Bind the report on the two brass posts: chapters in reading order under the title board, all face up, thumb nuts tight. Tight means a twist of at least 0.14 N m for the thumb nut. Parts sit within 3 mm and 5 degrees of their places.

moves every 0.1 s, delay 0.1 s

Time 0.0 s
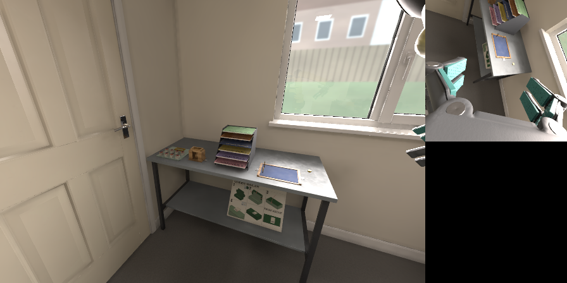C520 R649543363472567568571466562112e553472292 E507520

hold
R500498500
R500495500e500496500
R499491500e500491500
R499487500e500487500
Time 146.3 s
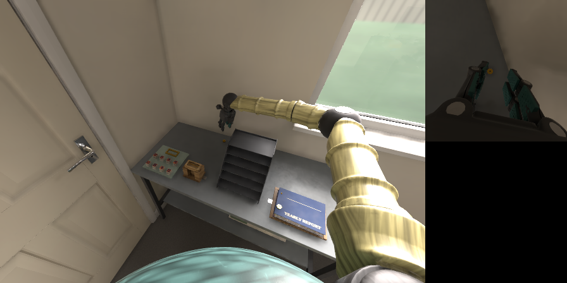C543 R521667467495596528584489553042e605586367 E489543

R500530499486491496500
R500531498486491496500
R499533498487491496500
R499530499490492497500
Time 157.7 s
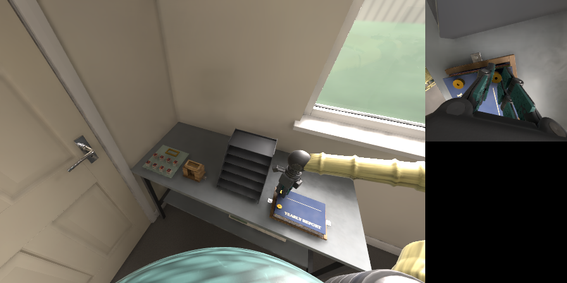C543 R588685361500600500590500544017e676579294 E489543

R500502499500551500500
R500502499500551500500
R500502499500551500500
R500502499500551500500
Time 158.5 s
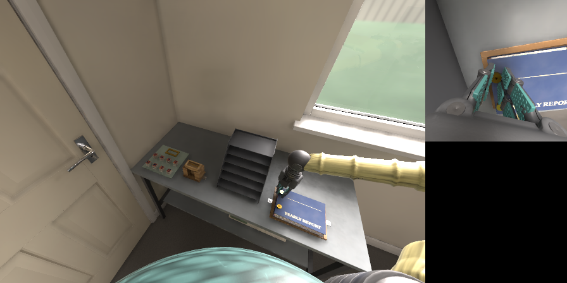C543 R588685361500600500549500413017e676579294 E489543

R499502499500551500500
R499502499500550500500e500505497
R500502499500550500500
R500502499500536500500
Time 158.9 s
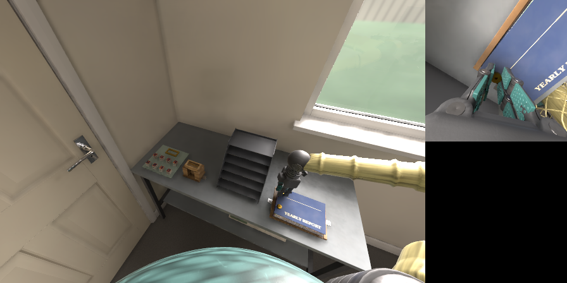C543 R588685361500600500477500403017e676580294 E489543

R499502499500516500500
hold
hold
R499502500500500500512
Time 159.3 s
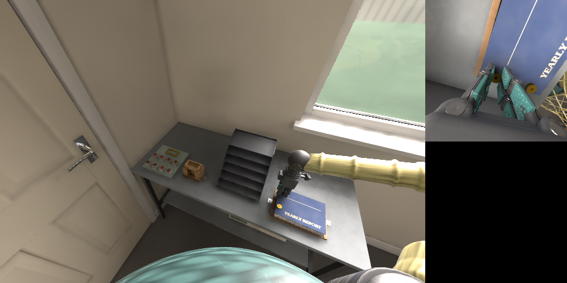C543 R588685361500600500463500407017e676580294 E489543

hold
hold
R500500499
hold
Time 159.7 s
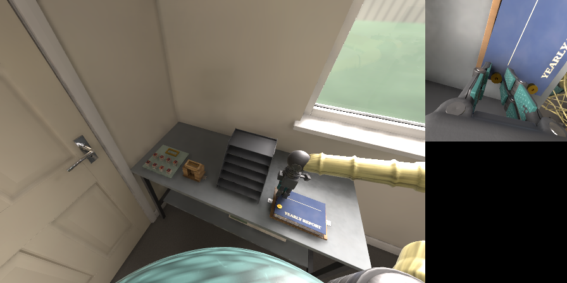C543 R588685361500600500463500407030e676580294 E489543

R500498499500494500500
R499497500500486500500
R499498500500473500500
R499499500500460500500
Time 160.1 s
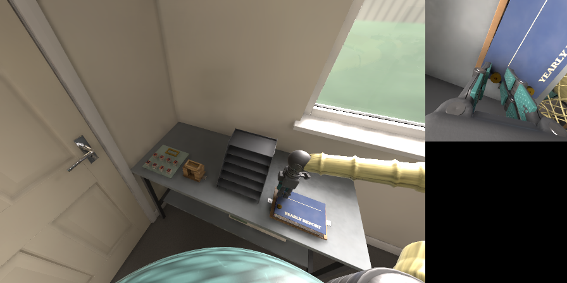C543 R588685361500600500485500401029e676580294 E489543

R500499500500452500500
R500499500500450500500
R500500500500450500500
R499500500500449500500
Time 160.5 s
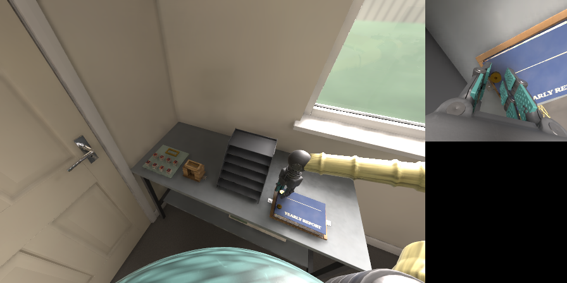C543 R588684361500600500555500417029e676580294 E489543

R499500500500449500500
R500499499500450500500
R500499500500450500500
R499500500500450500500e500502498
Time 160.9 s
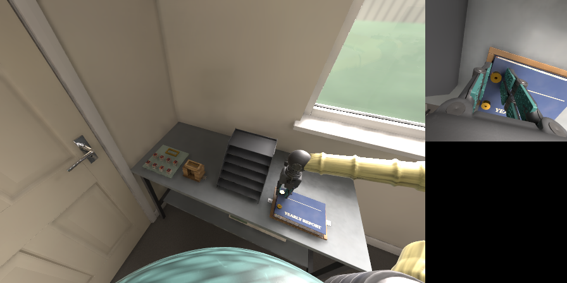C543 R588684361500600500598500478030e676579294 E489543

R499500500500450500500
R500500499500450500500
R500499500500449500500
R499499500500449500500
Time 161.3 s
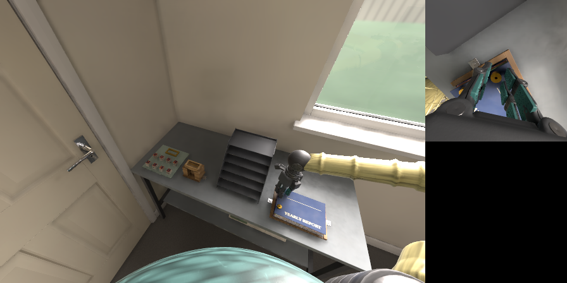C543 R588685361500600500586500551029e676580294 E489543

R499500500500450500500
R500500500500450500500
R500499500500450500500
R499499499500450500500
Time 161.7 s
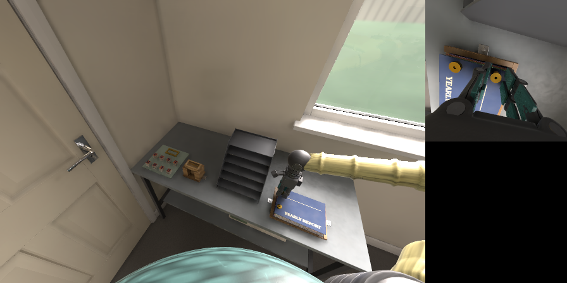C543 R588684361500600500527500596030e676579294 E489543

R499500499500449500500
R499500500500449500500e500502498
R500500500500450500500
R500500500500450500500
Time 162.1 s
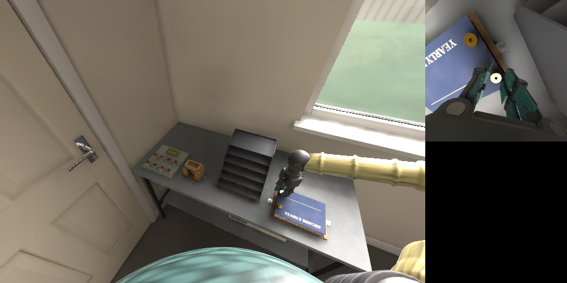C543 R588685361500600500453500588030e676579294 E489543

R499499500500450500500
R499499500500450500500
R500499500500450500500
R500499500500450500500
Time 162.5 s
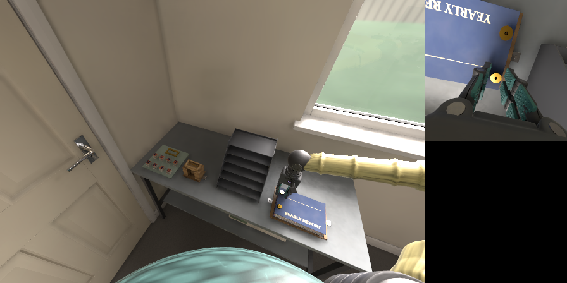C543 R588684361500600500409500541029e676579294 E489543

R499500499500450500500
R499500499500449500500
R499500500500449500500
R500499500500458500500
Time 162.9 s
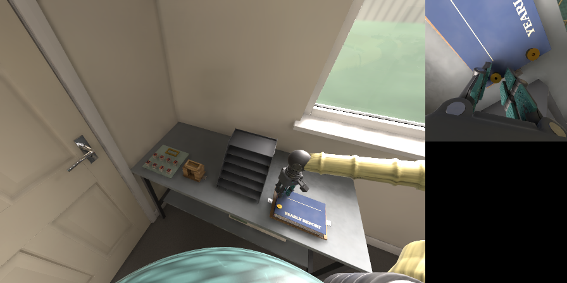C543 R588685361500600500409500458029e676578295 E489543

R500499500500477500500
hold
R499500500
hold
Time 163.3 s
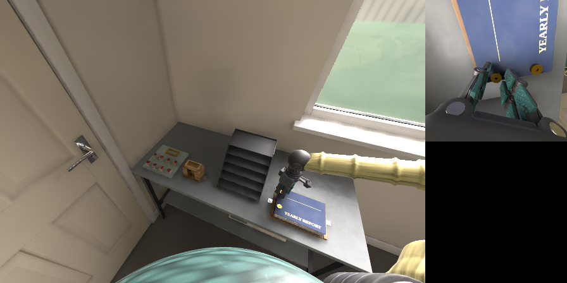C543 R588684361500600500420500440029e675578295 E489543

Re500503497
hold
hold
R499499500500500500470
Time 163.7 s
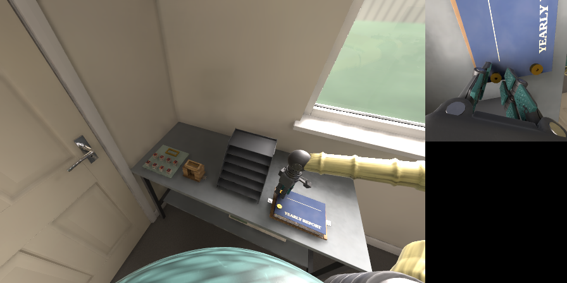C543 R588685361500600500420500440030e676579294 E489543

hold
hold
hold
hold
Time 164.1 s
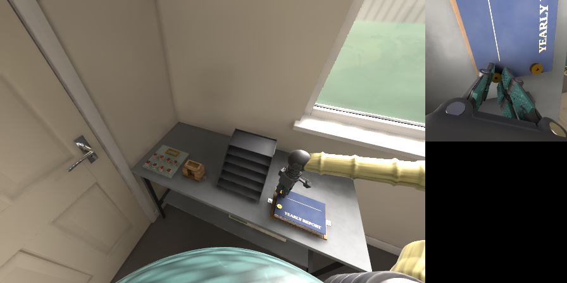C543 R588685361500600500420500440017e676579294 E489543

R500500500500506500500
R500500500500515500500
R500501500500529499500
R500501500500542499500
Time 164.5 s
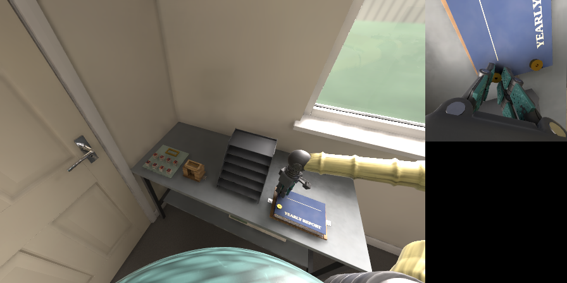C543 R588685361500600500408500461017e676579294 E489543

R500501500500548500500
R500501500500550500500
R500501500500550500500
R500501500500550500500
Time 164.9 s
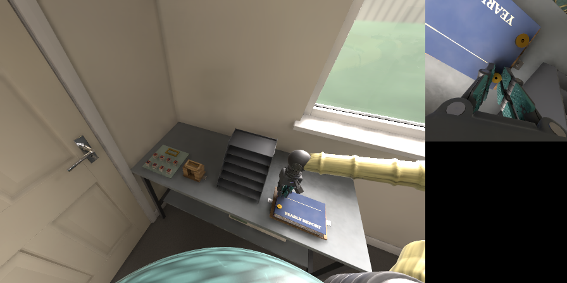C543 R588685361500600500405500533017e676579294 E489543

R500501500500550499500
R500501500500550499500
R500501500500550500500
R500501500500550500500
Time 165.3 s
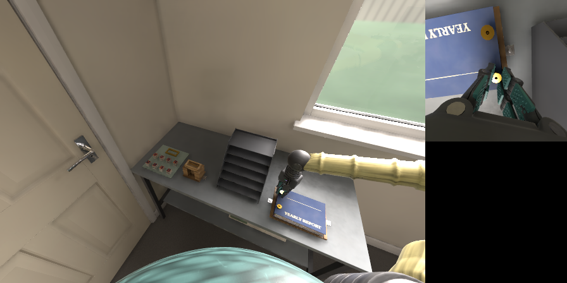C543 R588685361500600500453500588017e676579294 E489543

R500501500500550500500
R500501500500550500500
R500501500500551500500
R500501500500551500500
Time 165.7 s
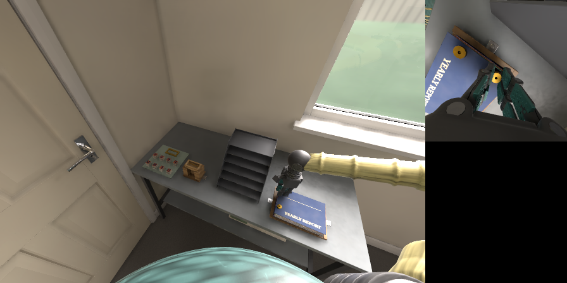C543 R588685361500600500526500596017e676579294 E489543

R500501500500550500500
R500501500500550500500
R500501500500550500500
R499501500500550500500
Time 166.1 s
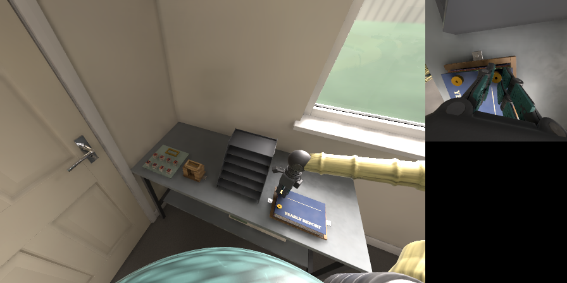C543 R588685361500600500585500552017e676578294 E489543

R499501500500550500500
R500501500500550500500
R500501500500550500500
R500501500500550500500
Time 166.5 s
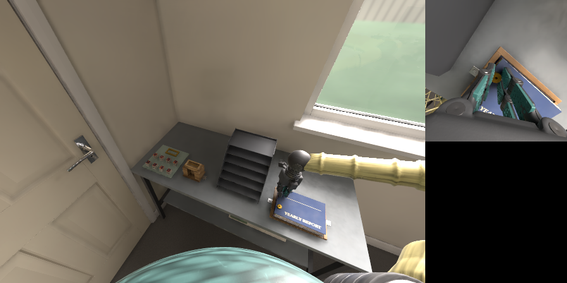C543 R588685361500600500599500489017e676578294 E489543

R499501500500550500500
R499501500500550500500
R499501500500550500500
R500501500500550500500
